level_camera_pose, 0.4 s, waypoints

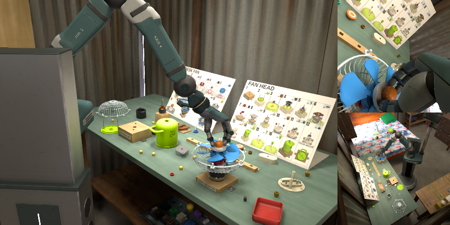R 173 456 972, 8 97 -25, 96 0 30, 26, tips 15 26 124, 21 71 125, 3 64 125. Base. Camera 615, 0 33 94, 100 0 0
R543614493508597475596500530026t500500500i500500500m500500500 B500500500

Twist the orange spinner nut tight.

R543614493501600492600499506003t504533486i499480494m501489495
